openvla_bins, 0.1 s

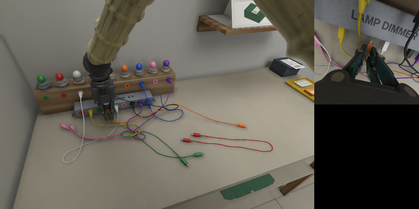R -202 36 716, -3 75 66, 95 -18 26, 11. Base. Camera 1351, 4 -75 -66

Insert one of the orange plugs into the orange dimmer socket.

127 126 130 128 128 128 1 128 128 128
